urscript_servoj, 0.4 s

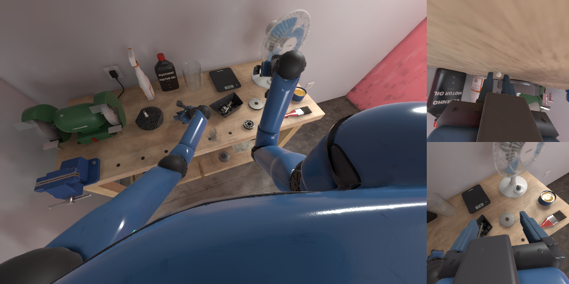R joints 23 27 133 0 -110 0, 553 -416 1178, 71 -30 -64, -39 -92 0, 94. L joints -36 41 44 -55 -79 -92, 681 4 898, 59 57 -58, -69 72 0, 22. Torso joints 678. Camera 92 -21 1585, 46 -15 -88, -32 -95 0
servoj([0.4025, 0.4759, 2.3151, 0.0048, -1.9187, 0.0026]) # right
rq_move(0) # right
servoj([-0.6238, 0.7110, 0.7744, -0.9618, -1.3736, -1.6036]) # left
rq_move(195) # left
set_torso([0.678])

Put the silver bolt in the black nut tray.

servoj([-0.6235, 0.7127, 0.7705, -0.9620, -1.3726, -1.6020]) # left
rq_move(255) # left
